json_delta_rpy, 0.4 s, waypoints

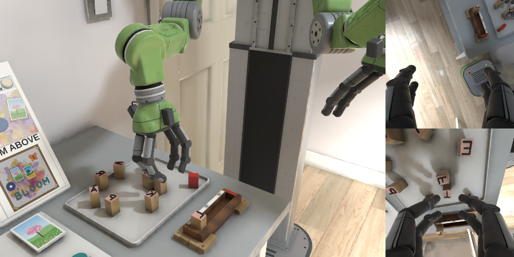R 482 -24 68, 7 25 -97, -96 28 0, 34, tips 18 -25 147, 18 25 147, -18 25 147, -18 -25 147. L 364 323 209, 26 -14 -96, -47 -88 0, 126, tips 18 74 147, 18 -74 147, -18 -74 147, -18 74 147. Camera 1004 335 485, -78 -44 -45, -50 87 0

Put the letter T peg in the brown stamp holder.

{"right": {"position": {"x": 2.3, "y": -0.4, "z": -19.8}, "grip": 0.14, "thumb": {"thumb_x": 0.0, "thumb_y": 9.3, "thumb_z": -2.5}, "index": {"index_x": 0.0, "index_y": -12.7, "index_z": -3.5}, "middle": {"middle_x": 0.0, "middle_y": -12.8, "middle_z": -3.5}, "ring": {"ring_x": 0.0, "ring_y": 12.2, "ring_z": -3.5}}, "left": {"position": {"x": 0.1, "y": 0.1, "z": -0.1}}}
